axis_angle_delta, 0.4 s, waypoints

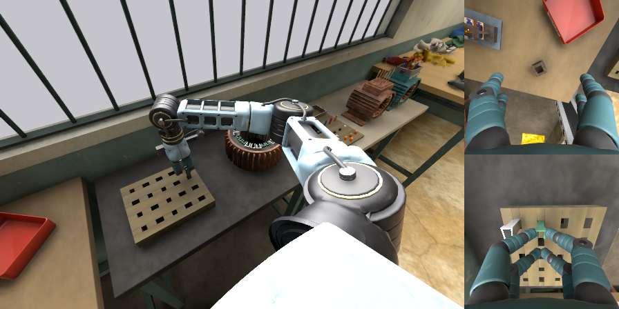R 496 -258 97, 0 0 -100, -96 28 0, 9, tips 18 -14 130, 19 12 130, -19 4 130, -19 -7 130. L 511 295 287, 0 0 -100, 0 -100 0, 112, tips 19 66 131, 19 -66 131, -19 -66 131, -19 66 131. Base. Head -49 46. Camera 107 -60 592, 45 -52 -72, -75 -66 0

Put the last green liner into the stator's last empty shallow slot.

right position: 0.0 -0.1 7.7; gripper: 0.0; thumb: 0.0 0.8 -0.3; index: 0.0 -1.3 -0.6; middle: 0.0 -1.4 -0.7; ring: 0.0 1.3 -0.6
left position: 0.0 0.0 0.0; rotation: 0.06 -1.00 -0.02 0.1
base: 0.0 0.0 0.0
head: 0.2 0.0
